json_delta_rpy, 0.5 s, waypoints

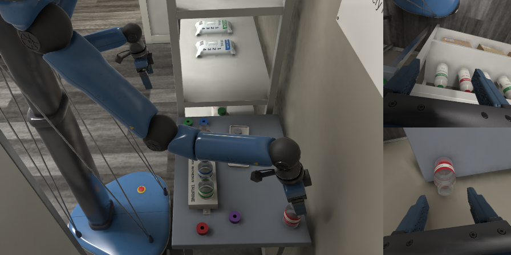R 675 -414 135, 32 0 -95, 2 100 0, 70. L 223 229 93, 15 0 -99, 0 100 0, 94. Base. Camera 390 -888 962, 0 68 -73, 100 -5 -4

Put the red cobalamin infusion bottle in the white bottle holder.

{"right": {"position": {"x": 2.6, "y": -1.6, "z": -69.3}, "rotation": {"roll": -0.2, "pitch": -0.3, "yaw": 0.0}}, "left": {"position": {"x": -0.4, "y": 0.2, "z": 0.1}}}
